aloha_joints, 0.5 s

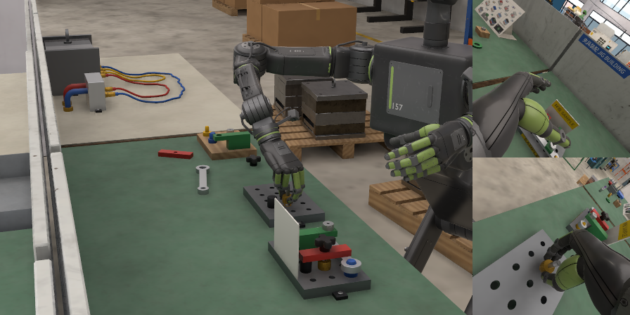R joints 95 42 -106 99 115 -46 -41, 456 -88 48, -1 0 -100, 8 100 0, 19, tips 14 27 124, 23 61 125, 6 61 125, -10 43 56, -22 42 51. L joints 24 39 10 126 50 -70 84, 516 258 265, 53 -78 -32, -83 -56 -1, 96, tips 15 12 123, 21 -106 124, 4 -106 125, -13 -107 122, -28 -104 102. Torso joints 387. Base. Camera 1610 1066 710, -61 -72 -33, -76 65 -1
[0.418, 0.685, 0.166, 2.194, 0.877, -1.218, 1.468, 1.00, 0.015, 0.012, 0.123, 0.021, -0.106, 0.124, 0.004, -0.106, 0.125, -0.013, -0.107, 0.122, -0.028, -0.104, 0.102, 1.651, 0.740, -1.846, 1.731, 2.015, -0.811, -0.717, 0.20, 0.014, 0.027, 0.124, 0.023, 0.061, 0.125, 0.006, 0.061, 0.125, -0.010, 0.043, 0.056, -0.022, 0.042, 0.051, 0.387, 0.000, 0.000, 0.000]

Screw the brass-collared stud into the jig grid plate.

[0.417, 0.685, 0.167, 2.195, 0.877, -1.218, 1.468, 1.00, 0.015, 0.012, 0.123, 0.021, -0.106, 0.124, 0.004, -0.106, 0.125, -0.013, -0.107, 0.122, -0.028, -0.104, 0.102, 1.710, 0.764, -1.910, 1.813, 1.884, -0.708, -0.440, 0.04, 0.017, 0.041, 0.121, 0.022, 0.056, 0.124, 0.006, 0.057, 0.124, -0.011, 0.043, 0.055, -0.022, 0.042, 0.051, 0.387, 0.000, 0.000, 0.000]
